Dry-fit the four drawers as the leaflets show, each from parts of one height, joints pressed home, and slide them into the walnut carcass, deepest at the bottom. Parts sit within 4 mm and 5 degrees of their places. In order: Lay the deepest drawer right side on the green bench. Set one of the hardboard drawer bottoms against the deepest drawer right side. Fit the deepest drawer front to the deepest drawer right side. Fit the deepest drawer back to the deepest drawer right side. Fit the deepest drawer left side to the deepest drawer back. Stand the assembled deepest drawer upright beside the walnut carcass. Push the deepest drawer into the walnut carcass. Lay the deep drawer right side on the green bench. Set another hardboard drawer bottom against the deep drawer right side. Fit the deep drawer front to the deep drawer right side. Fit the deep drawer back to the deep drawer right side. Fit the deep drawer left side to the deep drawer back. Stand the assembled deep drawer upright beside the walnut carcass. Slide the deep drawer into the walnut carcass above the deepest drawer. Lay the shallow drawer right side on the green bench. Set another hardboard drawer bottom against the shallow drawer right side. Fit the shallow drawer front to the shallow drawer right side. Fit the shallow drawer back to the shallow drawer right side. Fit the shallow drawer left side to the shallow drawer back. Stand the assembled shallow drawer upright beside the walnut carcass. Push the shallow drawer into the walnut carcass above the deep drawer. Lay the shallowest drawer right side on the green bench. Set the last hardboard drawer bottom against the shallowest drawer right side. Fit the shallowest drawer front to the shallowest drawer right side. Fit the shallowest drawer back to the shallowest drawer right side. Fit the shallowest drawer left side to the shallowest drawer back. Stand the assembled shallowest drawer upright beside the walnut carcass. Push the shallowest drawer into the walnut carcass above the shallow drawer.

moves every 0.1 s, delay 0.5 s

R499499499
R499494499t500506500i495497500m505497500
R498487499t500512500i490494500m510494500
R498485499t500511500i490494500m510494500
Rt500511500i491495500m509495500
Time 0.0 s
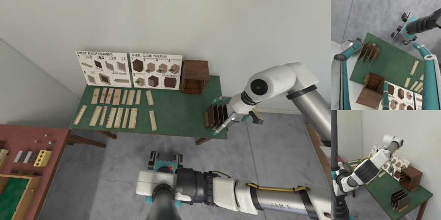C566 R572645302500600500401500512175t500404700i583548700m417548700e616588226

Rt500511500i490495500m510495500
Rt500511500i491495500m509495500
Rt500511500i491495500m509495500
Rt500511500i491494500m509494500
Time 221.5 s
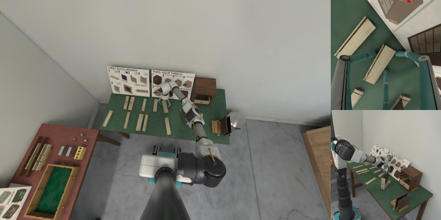C567 R499795398500600500598500522070t500458699i536521699m464521699e549702326

Rt500505500i496498500m504498500
Rt500505500i496498500m504498500
Rt500505500i496498500m504498500
Rt500501500i496498500m504497500
Ri496497500m499500500
Ri496497500
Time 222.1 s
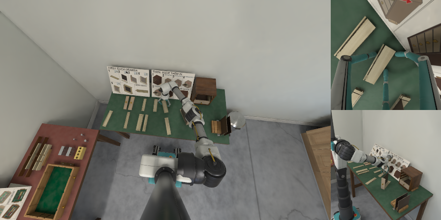C567 R499794398500600500598500522063t500462699i533519699m468519699e550702326

Ri496497500
Ri496497500
Ri496497500
Rt500505499i495496499m505497499
Rt500515497i483489495m518489496
Rt500525494i471483490m529483491
R499495499t500529492i473481489m526481490
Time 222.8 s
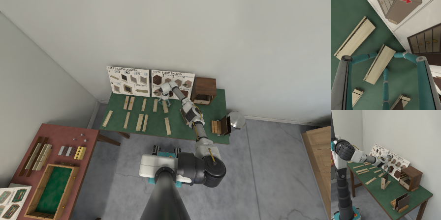C567 R499794398500600500598500522058t500463700i529517700m469518699e550702326

R499486499t500531491i487481493m512482494
R499477499t500527493i489483494m511484494
R499470499i490482494m511483494
R499473498
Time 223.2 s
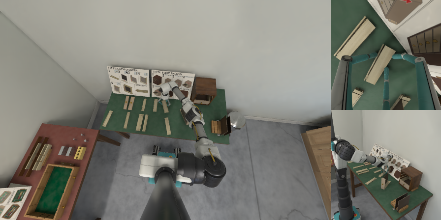C567 R499795398500600500598500522040t500464699i515515697m484515697e549702326

R499482499
hold
Ri492481494
hold
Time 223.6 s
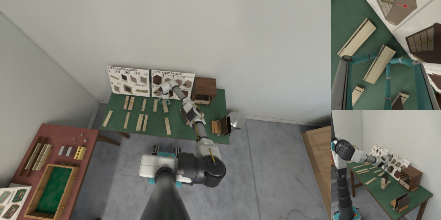C567 R499789397501600500598499522033t500465699i506515695m491515695e552700326

hold
Ri492480494m509482494 B500496500
B499484500
B499471501
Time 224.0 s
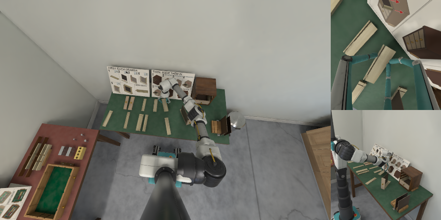C567 R499785397501600500598499522033t500465699i506515694m492515695e553699327

B499465501
B499470500
Ri493479494m508481494 B499485500
hold
hold
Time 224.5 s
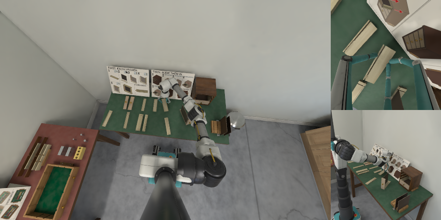C567 R502785397501600500598499522033t500465699i506515695m492515695e560699326

hold
hold
hold
Ri494478494m507480494
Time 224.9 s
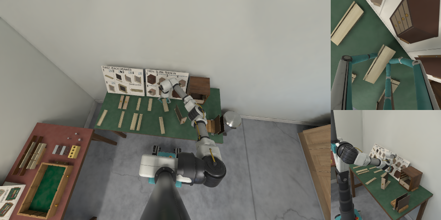C566 R496785398499600500598501522033t500465699i506515694m492515695e547699328

hold
hold
hold
R498499499
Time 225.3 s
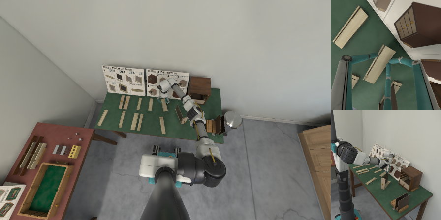C567 R499785397501600500598499522033t500464699i506515694m492515695e554699327

hold
hold
R500484498505495502500t500529493i493477494m508480494
R501470496511490503500t500530492i492477493m509479493
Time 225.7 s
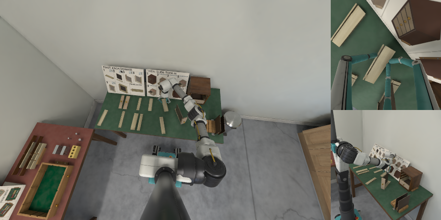C567 R499785397500600500598500522032t500464699i506514694m492514695e553699327

R503458494515486505500i492476493
R504453493517485506500
R504446492518484507500m509479493
R505441492520484508500i493476493e555497485
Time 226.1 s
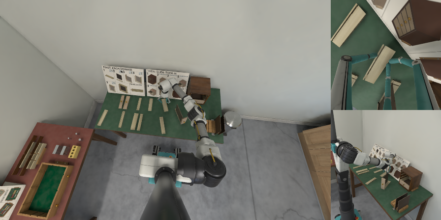C567 R499785397501600500598499522032t500464699i506514694m492514695e554699327

R506437491521484509500e554496482
R507436491521485509500e553495480
R508436490521486510500e551495477
R509436490522488511500m508479493
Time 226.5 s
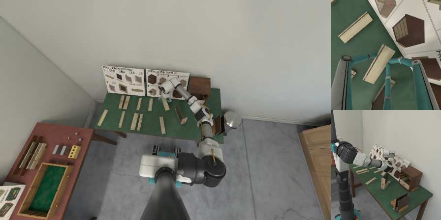C567 R500771397493598517593500537032t500463699i506514695m492514695e573700324

R511438489523490513500
R513439487524491515500
R517444485526492518500
R520452483527494520500
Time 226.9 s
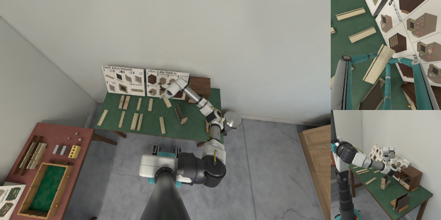C567 R501750396479590539585497553032t500463699i506513695m492513695e591698318

R523467480528498521500i494476493m507479493
R525483479527502522500
R524502478524507521500
R522515478521510519500
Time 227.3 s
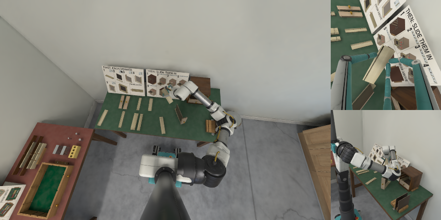C567 R504728394460572557579494561032t500463699i506513695m492513695e608698305

R518523479517512516500m506479494
R514525481514513512500e475559427
R513525484511513508500e454567424
R513526486510514506500e437569421
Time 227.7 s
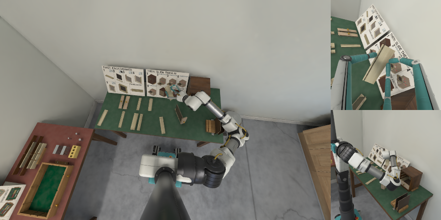C567 R510715390446539575579494561032t500463699i506513695m492513695e622705282

R515528487509515505500e429560422
R513530488507513503500i495476493m505478494e437543435
R510529491505510501500e451526452
R506520495503506500500
